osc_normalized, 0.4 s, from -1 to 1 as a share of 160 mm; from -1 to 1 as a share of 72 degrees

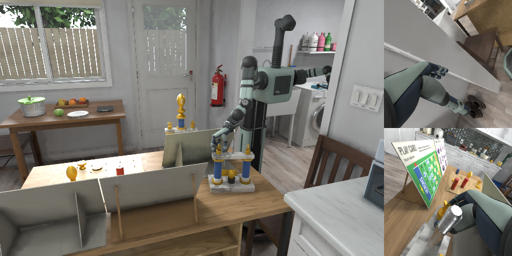R 398 -667 991, 41 -23 -88, -42 -91 3, 22, tips 13 15 105, 13 62 105, 5 37 56, -8 35 49. L 218 400 1048, 0 1 -100, -77 64 0, 81, tips 13 10 103, 18 -89 104, 3 -90 105, -11 -90 102. Base. Camera 1312 -1290 1507, -83 43 -34, 46 89 1

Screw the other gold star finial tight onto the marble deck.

[0.000, -0.004, 0.009, 0.000, 0.000, 0.000, 0.28, 0.000, 0.000, 0.000, -0.006, -0.006, 0.003, 0.000, -0.001, 0.018, 0.000, -0.006, 0.024, 0.000, 0.000, 0.000, 0.000, 0.000, 0.000, -1.00, 0.000, 0.000, 0.000, 0.000, 0.000, 0.000, 0.000, 0.000, 0.000, 0.000, 0.000, 0.000, 0.000, 0.000, 0.000]
